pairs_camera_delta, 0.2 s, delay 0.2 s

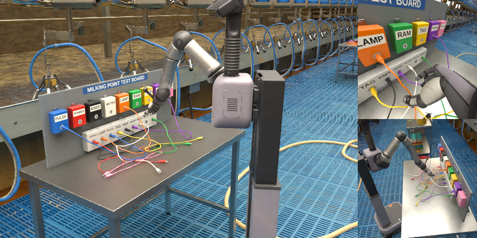R -176 -27 1940, -64 72 27, 25 -14 96, 29, tips 13 10 104, 13 68 105, 5 36 62, -9 34 55. Base. Camera 1530, 0 -95 -30

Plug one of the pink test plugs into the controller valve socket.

position x=-44 y=+16 z=-116 rotation rx=+2.5 ry=-20.8 rz=-6.7 grip=+1 thumb thumb_x=+0 thumb_y=+0 thumb_z=+0 index index_x=+0 index_y=+1 index_z=+0 middle middle_x=+0 middle_y=+0 middle_z=+0 ring ring_x=+0 ring_y=+0 ring_z=+0 | base forward=+0 left=+0 turn_left=+0.0
